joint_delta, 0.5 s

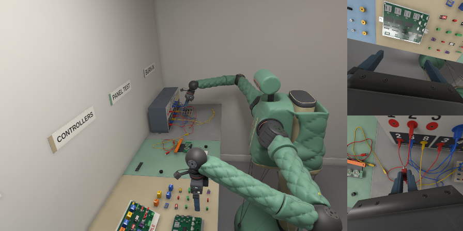R joints 124 78 -115 117 92 -70 19, 703 -458 225, 40 15 -90, 34 -94 0, 12. L joints 116 102 -93 116 -85 113 -165, 456 699 255, 0 0 -100, 0 -100 0, 110. Torso joints 573. Base. Camera 341 1438 987, 23 -89 -40, -97 -20 -10

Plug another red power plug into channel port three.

R484458478421433511655488 L500500501500500501500500
